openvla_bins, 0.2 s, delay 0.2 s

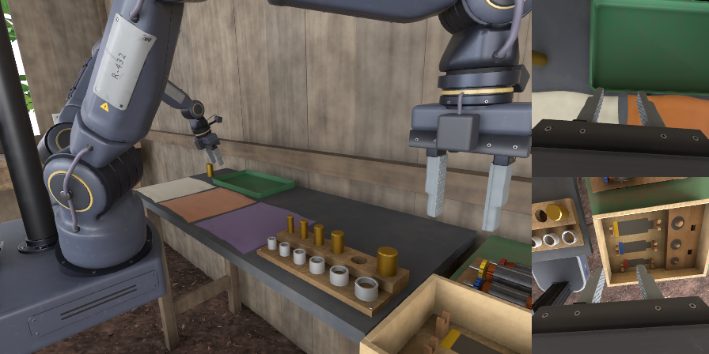R 225 40 357, 6 96 26, 61 17 -77, 47. L -199 -63 1253, 33 84 44, 61 17 -77, 49. Base. Camera 359, -6 -96 -26

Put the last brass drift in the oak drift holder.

128 128 128 128 128 128 110 116 120 160 128 128 130 114 128 128 128
